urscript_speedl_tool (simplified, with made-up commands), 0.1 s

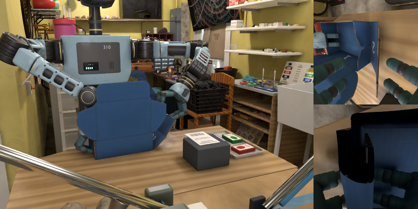R -236 418 920, 3 100 -6, 93 0 38, 3, tips 19 -11 106, 19 7 104, -19 7 105, -19 -11 105. L 32 291 1030, -59 75 -30, 71 66 25, 58, tips 19 37 119, 19 -37 119, -19 -37 119, -19 37 119. Base. Camera 1290, 0 24 97, 100 1 0

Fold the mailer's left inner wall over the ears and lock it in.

right: speedl(in_tool([0.000, 0.000, 0.000, 0.00, 0.00, 0.00]), a=5)
right: rq_move(255)
right: set_thumb([0.000, 0.000, 0.000])
right: set_index([0.000, 0.000, 0.000])
right: set_middle([0.000, 0.000, 0.000])
right: set_ring([0.000, 0.000, 0.000])
left: speedl(in_tool([-0.002, 0.014, -0.005, 0.00, 0.00, 0.00]), a=5)
left: rq_move(123)
left: set_thumb([0.000, 0.000, 0.000])
left: set_index([0.000, 0.000, 0.000])
left: set_middle([0.000, 0.000, 0.000])
left: set_ring([0.000, 0.000, 0.000])
set_base([0.000, 0.000, 0.00])
